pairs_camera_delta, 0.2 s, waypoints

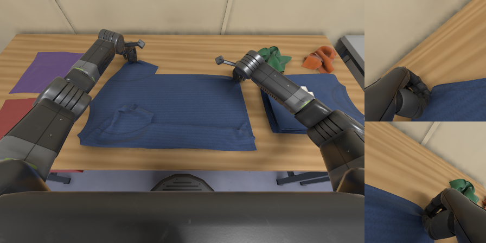R 245 -196 736, 0 43 90, 33 -85 41, 0, tips 14 51 118, 16 60 125, 4 56 123, -12 55 122, -28 57 109. L -246 -309 796, 0 42 91, 0 91 -42, 0, tips 15 -49 119, 19 -58 125, 4 -55 123, -12 -55 122, -28 -57 109. Base. Head 0 60. Camera 1374, 0 -47 -88

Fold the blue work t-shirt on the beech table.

R: position x=+0 y=+5 z=+3 rotation rx=-0.6 ry=+0.1 rz=+0.0 thumb thumb_x=+7 thumb_y=+21 thumb_z=-13 index index_x=+4 index_y=-24 index_z=-10 middle middle_x=+1 middle_y=-8 middle_z=-3 ring ring_x=+0 ring_y=-1 ring_z=+0 little little_x=+0 little_y=-1 little_z=+0 | L: position x=-2 y=+7 z=+4 rotation rx=-0.8 ry=-0.3 rz=+0.0 thumb thumb_x=+5 thumb_y=-24 thumb_z=-14 index index_x=+1 index_y=+22 index_z=-9 middle middle_x=+1 middle_y=+7 middle_z=-3 ring ring_x=+0 ring_y=+1 ring_z=+0 little little_x=+0 little_y=+1 little_z=+0 | base forward=+0 left=+0 turn_left=+0.0
